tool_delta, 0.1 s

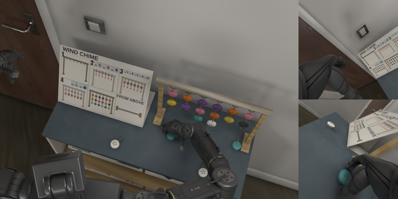R 101 1678 655, 0 100 0, -78 0 63, 50, tips 13 8 105, 20 71 105, 6 71 105, -9 34 55, -18 33 50. L -467 1218 726, 0 100 0, -15 0 -99, 81, tips 13 10 103, 18 -89 104, 3 -90 105, -11 -90 102, -24 -88 86. Base. Camera 2455, 0 90 44, 100 0 0

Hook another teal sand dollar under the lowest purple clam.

R501500501500500500498t500502500i500497500m500497500r500500500l500500499 L500500500 B500500500
